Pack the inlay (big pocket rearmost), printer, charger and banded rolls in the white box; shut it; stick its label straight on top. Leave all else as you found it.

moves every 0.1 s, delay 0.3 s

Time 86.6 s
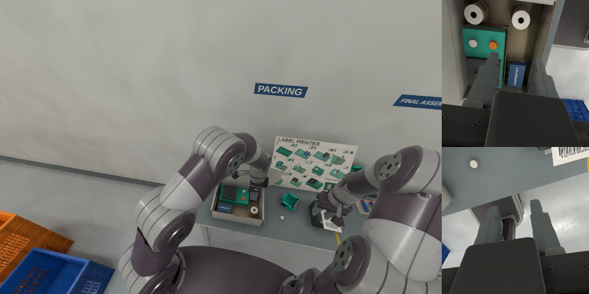C545 R598662318497600504598504482036e576549281 L534659339504600499473500404040e495555302

R483489536504460500500 L461462527503499496497
R482490537504460500500 L456472531503497496497
R482492538505460500500 L452484534503496497497
R482493538505461500497 L450493535503495498497
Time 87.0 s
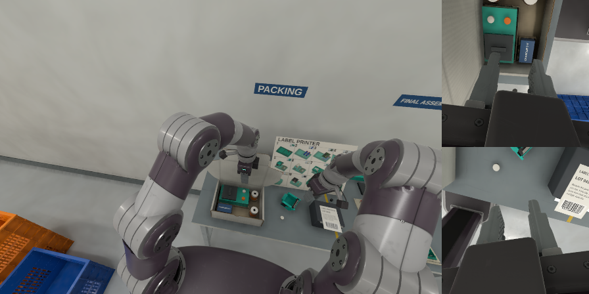C545 R590656335493600506589503546032e572550286 L519638350511599502471505404034e482545299

R483494537505463500500 L449500535503495498497
R484494535505465500500 L449505535502495499500
R487495529505470500500 L450513534501496499500
R490495522504477500500 L452520532500497500500
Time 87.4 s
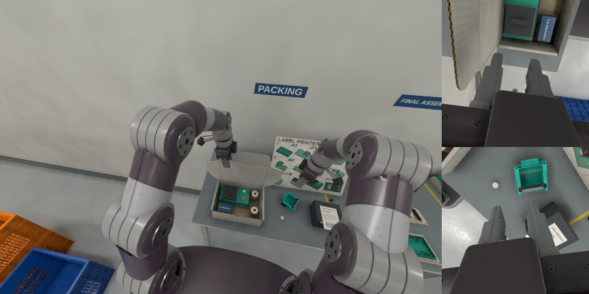C545 R584654349490599507555499583029e570554293 L501635363514599506477509403030e472544302

R493497514503485500500 L457528528499499500500
R495498508502491500500 L464533523498500500500
R498498504 L475528516
L484518510500500500500
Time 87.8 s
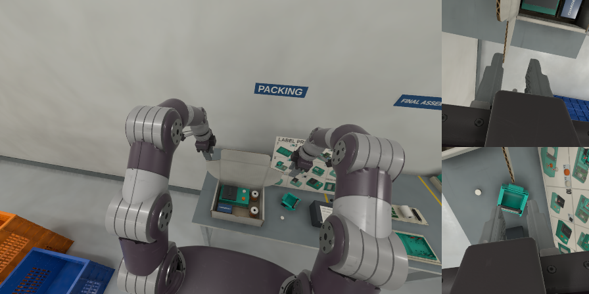C545 R579652359487599508523495597029e569558298 L482643376516599505481508402030e465551313

R500499498 L492508504
hold
L500500499
hold
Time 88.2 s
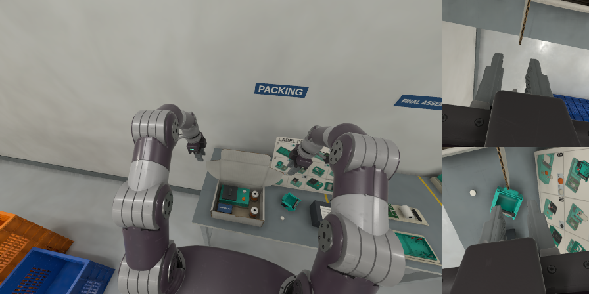C545 R579652361487599508520494598029e569558299 L474652381516599503481506402030e462557320

hold
hold
R495503500500499501500 L505502497499500500500
R489508500499499501500 L510507495
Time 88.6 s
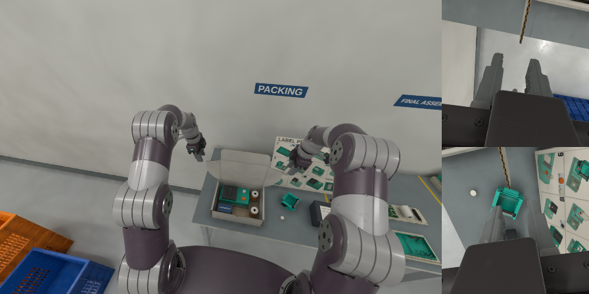C545 R578652361487599509520494598029e569558299 L474652381516599503481506402030e462558320

R483513501498499501500 L516512494498500501500
R479516502497500501500 L519515493497500501500
R481514502 L518514494497500501500
R486510500499500500494 L513510495498500500495
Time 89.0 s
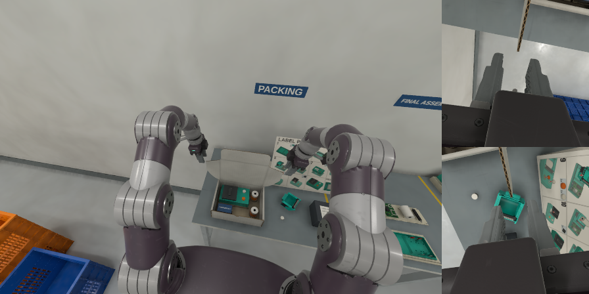C545 R574655361486599507519496598029e568560301 L478655380515599502481505402030e464559321

R492504498499502500500 L507504495499497500500
R496501496500506500500 L502500494500494500500
R497499493500512501500 L499499492500488499495
R497499491500518501500 L499499490500482499500
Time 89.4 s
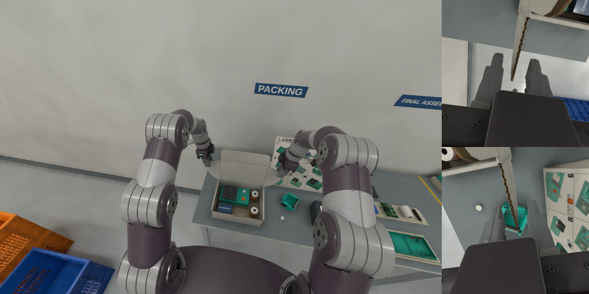C545 R568660361486599504520499598029e565563303 L484660377514599498483501402025e467561322

R495499488501525502495 L500499487500475498495
R492499487502530503500 L502499484500470496500
R490499485503534505495 L504499483501466494495
R487499486505536507500 L506499483503463492500
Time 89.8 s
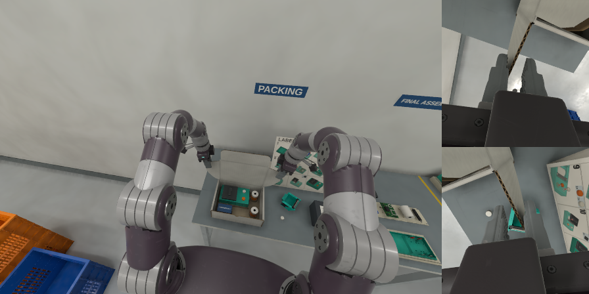C545 R567660358486599509544499590019e564559300 L484660374516599503508501400015e467558319

R485499488507537506496 L509499483504462492497
R484500489507538505500 L511498484504462492500
R482500491506538504500 L513498485504462494500
R482500494505536503505 L514499488504464496507
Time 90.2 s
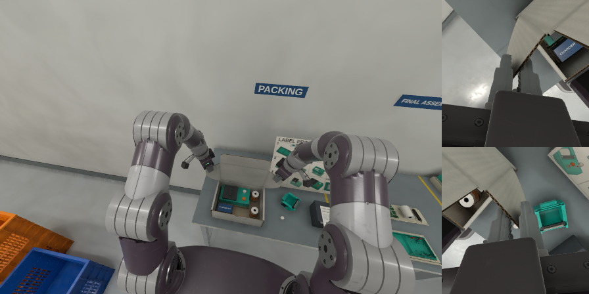C545 R562660353486596523583498555011e561554293 L487660367521596517557502418009e467553311

R486499498503527502500 L512499492503473497500
R490500500501518501500 L508499495501482498500
R492500501500513500500 L507499497500487499500
R492499500501512499500 L508500497500488499500
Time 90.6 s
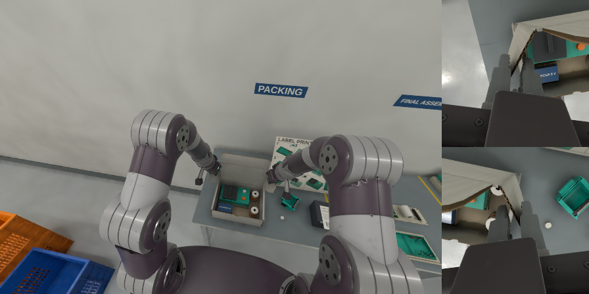C545 R556660351497594535600500509016e555550291 L492660363515594532589501455016e472549307

R493499500501512499500 L508500497500488500500
R493498500501512500500 L508499497501488500500
R491498501501517500504 L509499497501483499504
R487498504501525500500 L513499498500474499500
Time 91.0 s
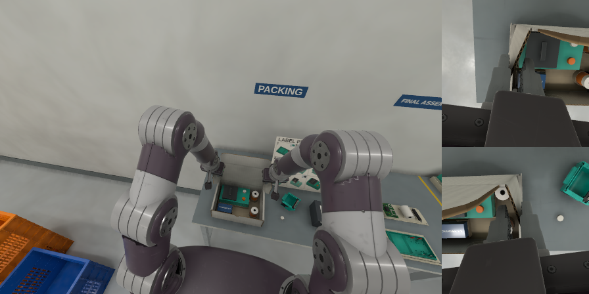C545 R553661351503593536600500490016e551549290 L495660362510594534596500472016e475548306

R486498506501528500500 L515499499500471500500
R488498507501525500500 L514499500500475500500
R491499505500519500500 L510499501500481499500
R493499503500512500500 L506499500500488499500
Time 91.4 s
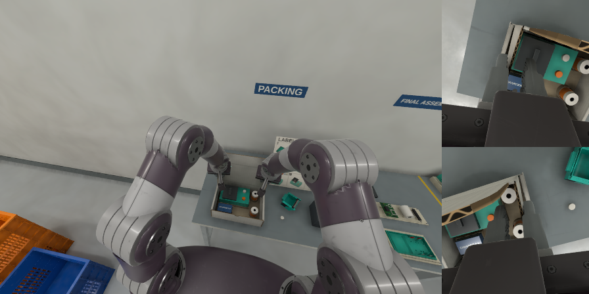C545 R548660353514593533592501460021e546553289 L500660362498593536600501504020e480552302

R495498501500505501503 L502498499500495499503
R498496499500499501500 L499496498500501499500
R502492497499493501505 L496493498500507500507
R505488495499486501500 L493489497499513500500
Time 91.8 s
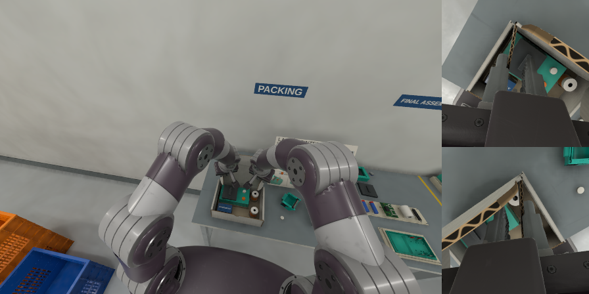C545 R545660354520593530582501443024e543555290 L502660362492593535597500523020e483554302

R509481493497481501506 L489481497496519500513
R513472491493477502500 L485471498493523500500
R520471492491478506500 L479471501490522497504
R528481495491484514500 L472481507487516491500
